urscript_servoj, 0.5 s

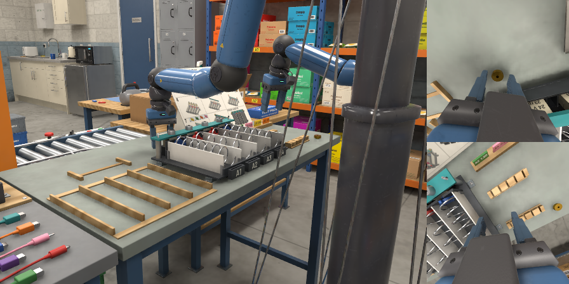R joints -27 -10 121 -6 -99 25, 384 -90 991, 22 -1 -97, 0 -100 1, 58. L joints 13 9 81 0 -90 -24, 479 306 880, 0 0 -100, -19 -98 0, 46. Torso joints 830. Base. Camera -633 744 1219, 83 -48 -27, -50 -87 1
servoj([-0.4642, -0.1721, 2.1063, -0.1087, -1.7342, 0.4315]) # right
rq_move(96) # right
servoj([0.2230, 0.1533, 1.4142, 0.0003, -1.5704, -0.4158]) # left
rq_move(130) # left
set_torso([0.830])
set_base([0.000, 0.000, 0.0000])

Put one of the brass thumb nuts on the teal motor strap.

servoj([0.2243, 0.1564, 1.3691, 0.0003, -1.5267, -0.4170]) # left
set_base([0.000, 0.000, 0.0001])
